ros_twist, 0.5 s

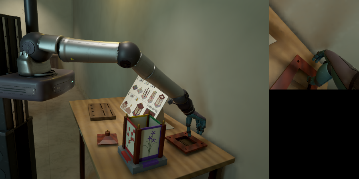R 764 216 851, 12 -17 -98, 81 59 0, 57, tips 15 10 124, 24 82 125, 6 83 126, -10 41 66, -21 40 59. Base. Camera 507 -671 1294, -8 96 -26, 99 10 7

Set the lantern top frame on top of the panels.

twist: {linear: {x: 0.001, y: 0.002, z: -0.049}, angular: {x: 0.00, y: 0.00, z: 0.00}}
gripper: {position: 0.040}
thumb: {thumb_x: 0.000, thumb_y: 0.017, thumb_z: 0.000}
index: {index_x: 0.000, index_y: -0.020, index_z: 0.000}
middle: {middle_x: 0.000, middle_y: -0.022, middle_z: 0.000}
ring: {ring_x: 0.000, ring_y: 0.000, ring_z: 0.000}
little: {little_x: 0.000, little_y: 0.000, little_z: 0.000}
cmd_vel: {linear: {x: 0.000, y: 0.000}, angular: {z: 0.000}}
